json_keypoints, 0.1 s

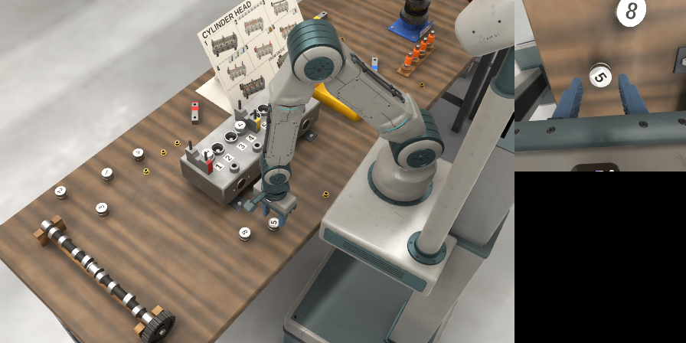R 309 205 56, -1 0 -100, 99 -13 -1, 45. Base. Camera -96 897 1312, 34 -50 -80, -83 -55 0
{"arm": {"points": [310.1, 205.7, 175.7, 276.9, 209.2, 56.1, 340.9, 201.1, 55.4]}, "base": [0.0, 0.0, 0.000]}

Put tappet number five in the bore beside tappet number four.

{"arm": {"points": [309.7, 204.3, 155.3, 276.5, 207.9, 35.6, 340.6, 199.8, 35.0]}}
